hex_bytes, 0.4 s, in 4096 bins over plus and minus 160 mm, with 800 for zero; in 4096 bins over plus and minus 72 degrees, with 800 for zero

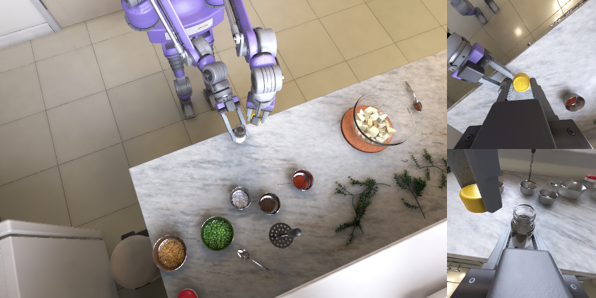R 61 962 386, 38 50 -78, -90 0 -43, 42. L 112 876 412, 0 100 0, 98 0 -17, 38. Camera 1008, 0 95 33, 100 0 0

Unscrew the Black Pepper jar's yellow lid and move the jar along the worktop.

87EC798CE7A07FB83A98F8288E19B4800800800A58
